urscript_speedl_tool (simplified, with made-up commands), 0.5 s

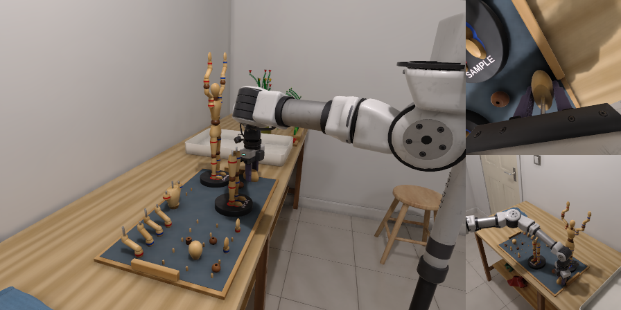R 81 460 1029, 2 100 -1, 60 0 80, 35. Base. Camera 486, 0 34 94, 100 -1 0

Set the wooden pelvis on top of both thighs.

speedl(in_tool([-0.015, -0.036, -0.117, 0.00, 0.00, 0.23]), a=5)
rq_move(197)
set_base([0.000, 0.000, 0.000])
